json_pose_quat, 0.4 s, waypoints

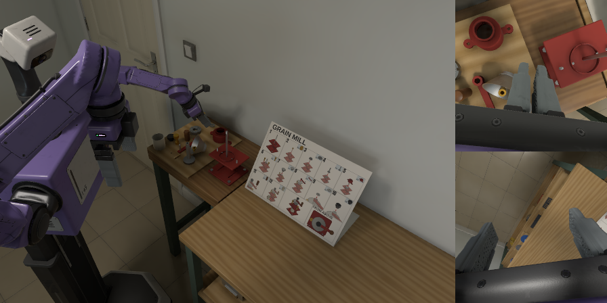R 354 -233 601, 0 0 -100, 0 100 0, 94. L 430 452 201, 47 17 -87, 33 -94 -1, 10. Base. Camera 607 -742 1085, -6 75 -66, 100 7 -1
{"right": {"position": [0.354, -0.233, 0.601], "rotation": [0.001, -0.001, 1.000, 0.000], "gripper": 0.094}, "left": {"position": [0.430, 0.452, 0.201], "rotation": [0.046, -0.952, -0.163, -0.255], "gripper": 0.010}, "base": [0.000, 0.000, 0.000]}

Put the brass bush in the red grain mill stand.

{"left": {"position": [0.332, 0.478, 0.086], "rotation": [0.019, -0.950, -0.041, -0.310], "gripper": 0.027}}
